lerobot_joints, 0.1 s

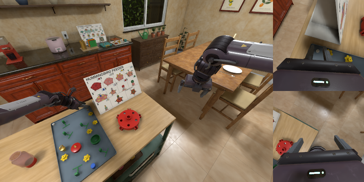R joints 134 53 -132 100 -73 8 155, 549 -340 283, 27 -11 -96, -38 -92 -1, 110. L joints 87 45 -125 53 -18 33 -102, 687 351 72, 43 -42 -80, -70 -72 0, 30. Torso joints 780. Base. Camera 141 -6 678, 75 -5 -66, -7 -100 0
{"right_j1.pos": 133.7, "right_j2.pos": 52.6, "right_j3.pos": -131.6, "right_j4.pos": 99.9, "right_j5.pos": -72.9, "right_j6.pos": 8.4, "right_j7.pos": 154.7, "right_grip.pos": 100, "left_j1.pos": 86.7, "left_j2.pos": 45.0, "left_j3.pos": -125.2, "left_j4.pos": 53.4, "left_j5.pos": -17.7, "left_j6.pos": 32.9, "left_j7.pos": -101.6, "left_grip.pos": 27, "t1.pos": 779.7, "forward.pos": 0.0, "left.pos": 0.0, "turn_left.pos": 0.0}

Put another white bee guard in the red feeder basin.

{"right_j1.pos": 133.7, "right_j2.pos": 52.6, "right_j3.pos": -131.6, "right_j4.pos": 99.8, "right_j5.pos": -72.9, "right_j6.pos": 8.4, "right_j7.pos": 154.7, "right_grip.pos": 100, "left_j1.pos": 85.0, "left_j2.pos": 44.3, "left_j3.pos": -124.9, "left_j4.pos": 52.1, "left_j5.pos": -16.8, "left_j6.pos": 33.0, "left_j7.pos": -101.5, "left_grip.pos": 27, "t1.pos": 779.7, "forward.pos": 0.0, "left.pos": 0.0, "turn_left.pos": 0.0}
